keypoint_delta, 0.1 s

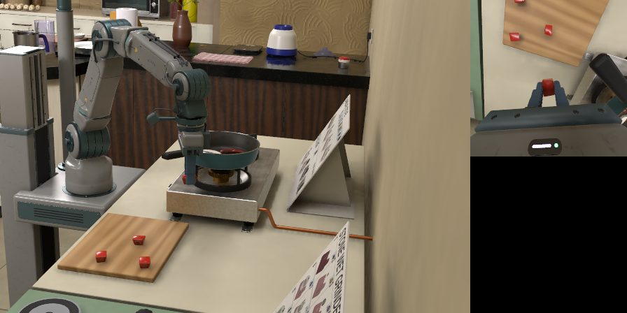R -85 530 1380, 0 100 -1, -18 1 98, 22. Base. Camera 719, 1 32 95, 100 -4 0

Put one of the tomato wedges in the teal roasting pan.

R542469541495501510501500494 B500500500
